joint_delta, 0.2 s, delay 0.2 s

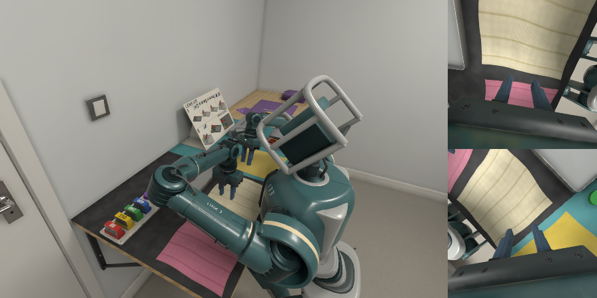R joints 98 83 -82 126 114 -90 -11, 328 -279 107, -2 31 -95, 83 -52 -19, 38. L joints 114 9 -96 110 112 -80 4, 310 -37 97, -1 0 -100, -100 7 1, 38. Torso joints 251. Base. Camera 21 581 716, 38 -77 -51, -89 -46 2

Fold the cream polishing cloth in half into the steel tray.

R675441325546488516455500 L499500501500500499500500 B500500500
